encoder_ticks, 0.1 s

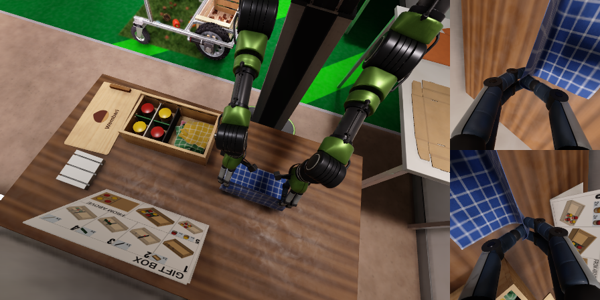R joints -9 25 50 10 -84 17, 638 -123 106, 48 2 -87, 86 -22 47, 0, tips 0 -3 146, 12 6 148, -12 3 146. L joints -12 25 50 11 -83 20, 634 90 106, 49 -2 -87, -85 -22 -47, 0, tips 0 2 145, 12 -3 148, -12 -5 147. Torso joints 842. Base. Camera 845 -106 813, -41 -8 -91, -34 94 7
1948,2330,2622,2165,1090,2240,0,0,-3,146,12,6,148,-12,3,146,1906,2335,2614,2174,1104,2277,0,0,2,145,12,-3,148,-12,-5,147,842,0,0,2048

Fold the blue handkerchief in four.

1945,2294,2667,2163,1073,2242,0,0,21,131,12,-17,137,-12,-14,137,1901,2300,2657,2172,1086,2281,0,0,-20,131,12,17,136,-12,14,136,842,0,0,2048
